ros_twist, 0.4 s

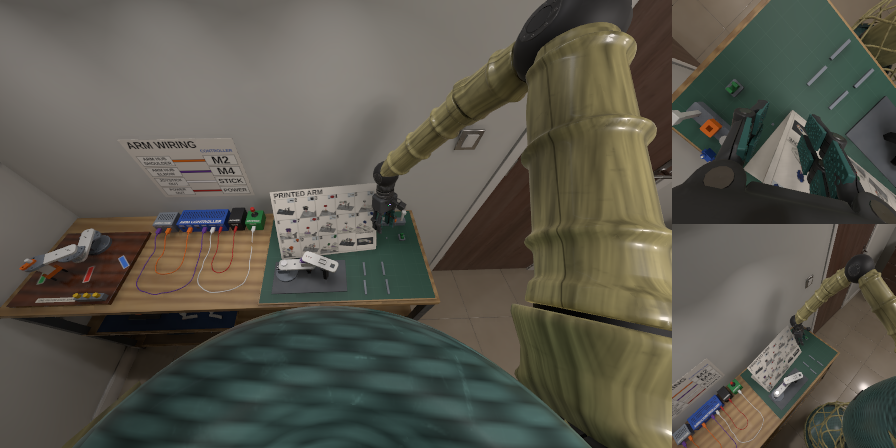R 693 -151 156, -19 -11 -98, -57 82 1, 50. Head 4 52. Camera 125 5 883, 61 4 -79, 7 -100 0

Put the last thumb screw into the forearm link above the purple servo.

twist: {linear: {x: 0.060, y: -0.060, z: -0.023}, angular: {x: 0.09, y: -0.12, z: 0.70}}
gripper: {position: 0.050}
head: {pan: 0.00, tilt: 0.00}
